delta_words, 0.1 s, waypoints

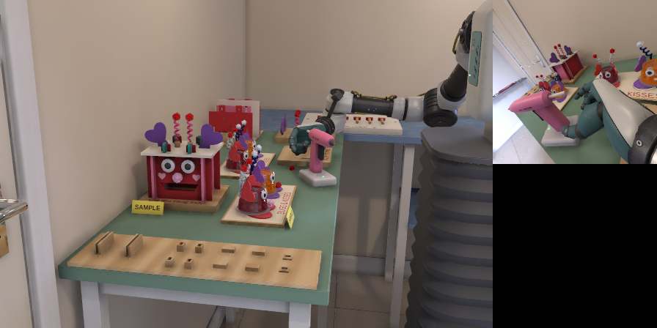R 171 359 1450, -1 41 -91, -99 -15 -5, 43, tips 15 6 124, 15 84 126, 6 44 75, -10 40 66, -21 39 60. Base. Camera 434, 0 27 96, 100 0 0

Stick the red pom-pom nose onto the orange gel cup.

R left 17 down 17 away 25 tipaway 23 ccw 6 tipleft 1 close 18t500513500i500488500m500500500r500500501l500499501 B500499500
